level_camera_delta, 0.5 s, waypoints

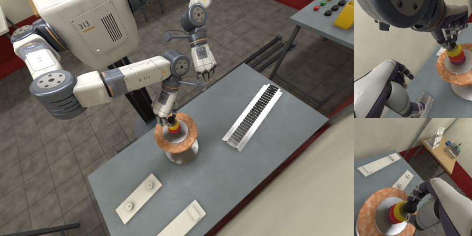R -107 550 289, 1 100 -1, -60 -1 -80, 22, tips 15 27 124, 24 64 125, 6 63 125, -10 42 56, -22 42 51. L 21 509 424, 3 99 -14, -21 14 97, 39, tips 15 -10 124, 15 -83 125, 7 -44 74, -10 -41 66, -21 -39 60. Base. Camera 1634, -13 87 47, 99 15 0

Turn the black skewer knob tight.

R500500500501526501485t504522493i498488496m500490496r500500501l500500500 L500500499500500500499t500500500i500501500m500500500r500500500l500500499
